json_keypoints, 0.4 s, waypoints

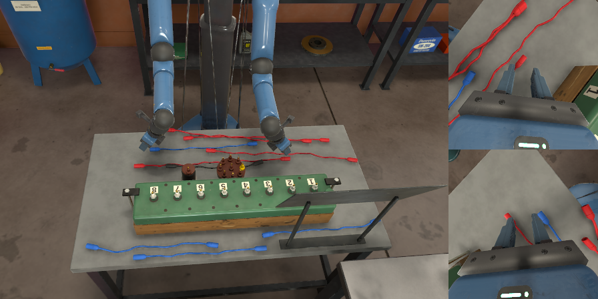R 583 -165 910, -9 -45 -89, -97 25 -2, 36. L 482 404 910, -31 36 -88, 72 69 3, 36. Base. Camera 1406 258 2038, -61 -7 -79, -18 98 5
{"right": {"points": [593.8, -111.0, 1016.0, 609.5, -172.3, 910.4, 555.6, -158.6, 909.1]}, "left": {"points": [518.9, 360.4, 1016.1, 501.9, 422.9, 911.3, 461.8, 384.4, 909.6]}, "base": [0.0, 0.0, 0.000]}

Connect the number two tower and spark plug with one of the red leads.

{"right": {"points": [587.6, -102.7, 985.5, 635.3, -169.8, 893.9, 581.5, -183.8, 893.0]}, "left": {"points": [501.2, 340.6, 984.2, 492.8, 424.1, 894.1, 443.1, 399.3, 892.8]}}
